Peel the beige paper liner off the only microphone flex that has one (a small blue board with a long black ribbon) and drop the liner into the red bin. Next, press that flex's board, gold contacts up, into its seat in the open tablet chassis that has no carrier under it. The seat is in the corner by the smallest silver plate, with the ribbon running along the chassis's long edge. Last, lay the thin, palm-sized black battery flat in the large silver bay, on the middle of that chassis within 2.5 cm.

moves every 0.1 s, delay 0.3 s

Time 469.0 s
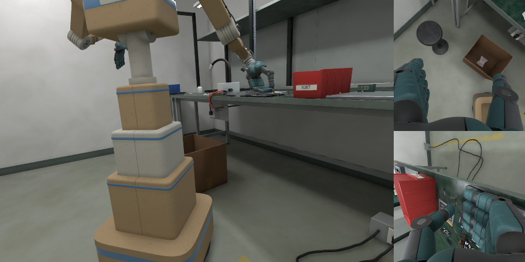C513 R609511564538575446456566561019t500476681i543521684m514521684r486521684l457521684e548440526 L377451675513590542596500471156t500597680i543407683m514407683r486407683l457407683e337422576

R500473498507497504500
R501482498504498503500
R501494498
hold
R500499499500500500500
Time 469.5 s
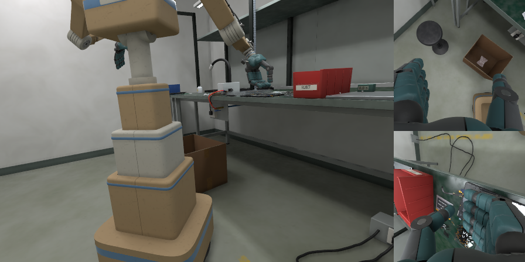C513 R608502566535584458448555566019t500476681i543521684m514521684r486521684l457521684e552443516 L377451674513590542596500471156t500597680i543407683m514407683r486407683l457407683e337422575

R499498499
hold
R500499497501501500500t500498500i500502500m500502500r500502500l500502500
R500500493505505502500t500492500i500508500m500508500r500508500l500508500
R500501488510508504500t500487500i500513500m500513500r500513500l500513500
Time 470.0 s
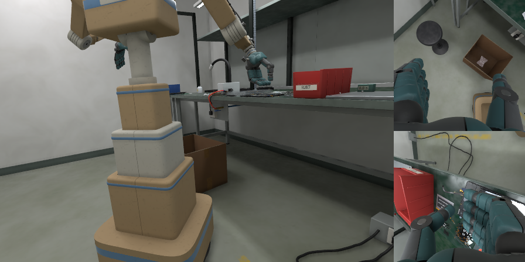C513 R608501566534584459447554566019t500476681i543521684m514521684r486521684l457521684e553442516 L377451675513590542596500471156t500597680i543407683m514407683r486407683l457407683e338422576

R500502485512510505500t500483500i500517500m500517500r500517500l500517500
R500502485513511506500t500481500i500518500m500518500r500518500l500518500
R500502486513510506500t500480500i500518500m500518500r500518500l500518500
R500502486512510505500t500479500i500518500m500518500r500518500l500518500
R499501486512510505500t500479499i500518499m500518499r500518499l500518499
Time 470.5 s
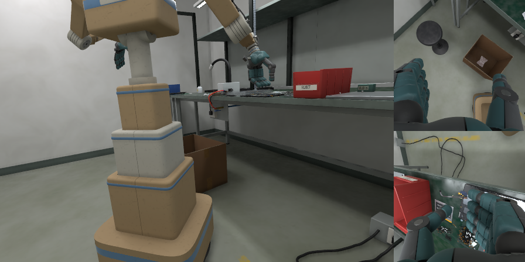C513 R608502562526590466452543577041t500466681i543533684m514533684r486533684l457533684e558442507 L377451674513590542596500471156t500597680i543407683m514407683r486407683l457407683e337422575

R499501486512510506500t500478499i500519499m500519499r500519499l500519499
R499502485512510506500t500478500i500519500m500519500r500519500l500519500
R499502485513511506500t500478500i500519500m500519500r500519500l500519500
R499502485513511505500t500482500i500517500m500517500r500517500l500517500
R499502485512510505500t500484499i500512500m500512500r500512500l500512500
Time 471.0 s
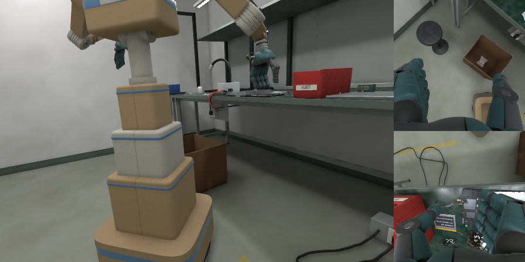C513 R608504555511598484465519592095t500439681i543560683m514560683r486560683l457560683e567437489 L377451674513590542596500471156t500597680i543407683m514407683r486407683l457407683e338422576

R498502485512510506500i500508500m500508500r500508500l500508500
R498502486512510506500
R499502486512510505500
R498502485513510505500
R498502485513510505500
